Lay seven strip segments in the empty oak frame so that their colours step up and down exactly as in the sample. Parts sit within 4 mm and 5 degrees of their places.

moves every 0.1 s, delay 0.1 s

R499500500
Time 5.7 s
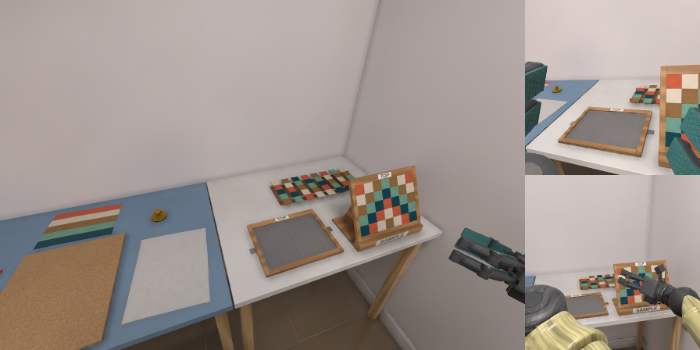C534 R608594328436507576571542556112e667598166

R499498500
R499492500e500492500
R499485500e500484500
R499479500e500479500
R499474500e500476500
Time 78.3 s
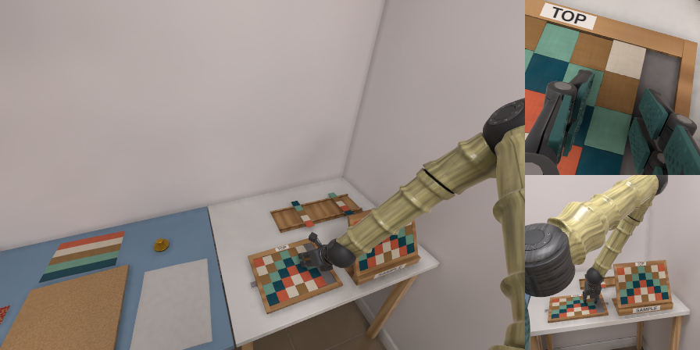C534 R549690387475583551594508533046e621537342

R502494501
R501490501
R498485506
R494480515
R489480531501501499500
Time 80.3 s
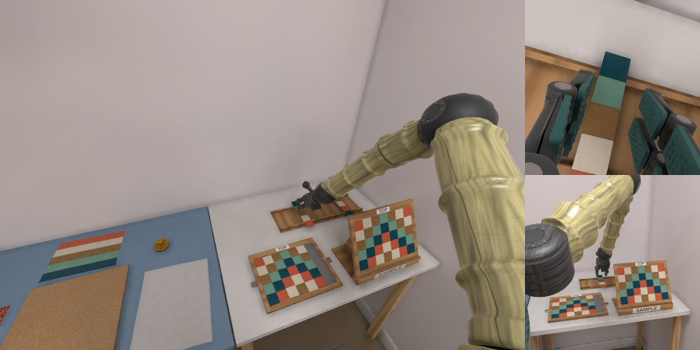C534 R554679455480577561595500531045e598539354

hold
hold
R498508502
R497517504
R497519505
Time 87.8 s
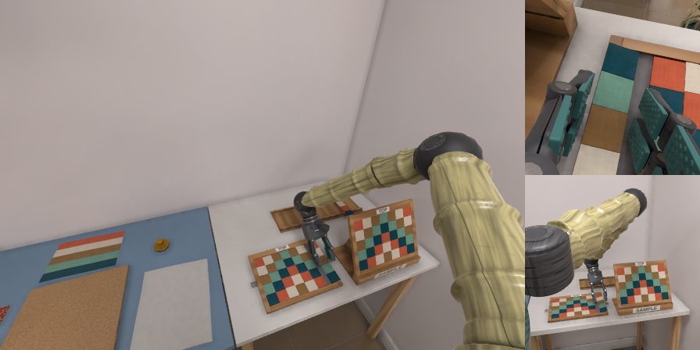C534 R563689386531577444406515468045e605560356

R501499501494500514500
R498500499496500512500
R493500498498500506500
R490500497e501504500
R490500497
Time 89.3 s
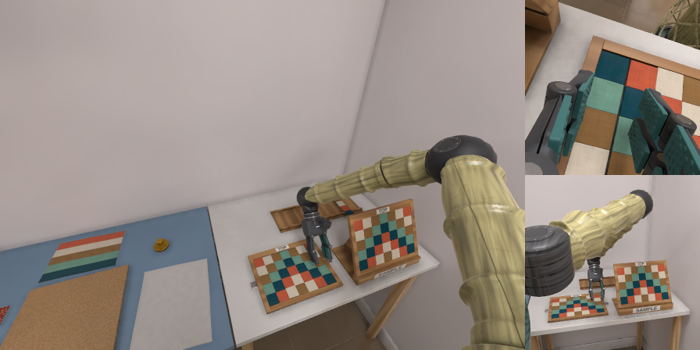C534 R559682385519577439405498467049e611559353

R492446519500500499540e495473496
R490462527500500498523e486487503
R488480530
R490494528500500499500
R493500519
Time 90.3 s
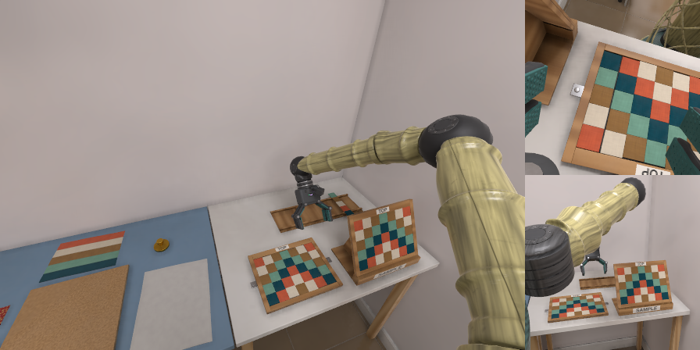C534 R553659401521577439405500468112e603550355

hold
hold
hold
hold
hold
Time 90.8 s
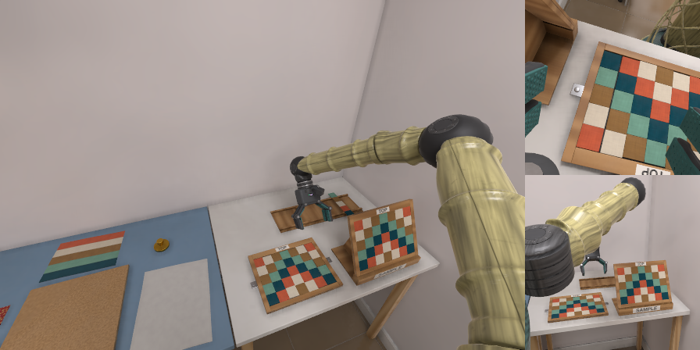C534 R553659401521577439405500468112e603550355

hold
hold
hold
hold
hold
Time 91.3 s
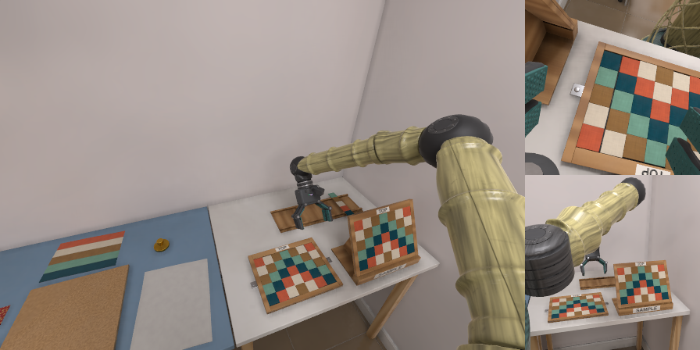C534 R553659401521577439405500468112e603550355

done
